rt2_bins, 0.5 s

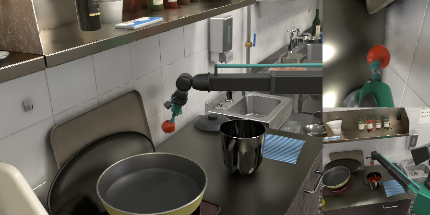R 415 955 124, 9 32 -94, 47 82 32, 0. Camera -1008 1220 762, 92 -15 -36, -18 -98 -6

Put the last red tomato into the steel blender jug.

0 78 82 188 105 150 165 255
